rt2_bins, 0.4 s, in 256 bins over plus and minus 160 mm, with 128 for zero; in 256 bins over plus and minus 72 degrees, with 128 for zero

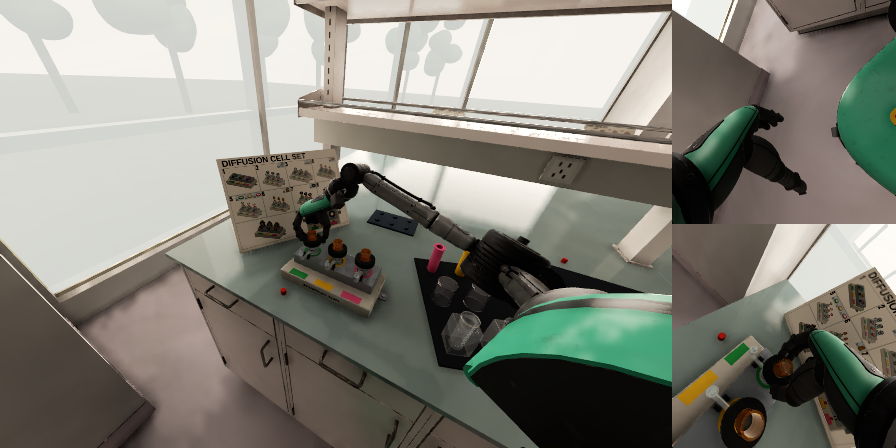R 581 -280 964, -1 -1 -100, 72 70 -1, 44, tips 14 17 124, 24 77 125, 6 76 125, -10 40 62, -21 39 56. L 131 312 419, -13 16 -98, -99 7 14, 96, tips 15 12 123, 21 -106 124, 4 -106 125, -13 -107 122, -28 -104 102. Base. Head -32 28. Camera 122 -49 1342, 70 -47 -54, -53 -85 5

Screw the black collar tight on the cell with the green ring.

0 129 128 127 127 128 46 178 128 125 130 128 128 128 128 129 129 128 129 125 128 129 126 128 128 128 128 128 128 0 128 128 128 128 128 128 128 128 128 128 128 128 128 128 128 128 128 128 128 128
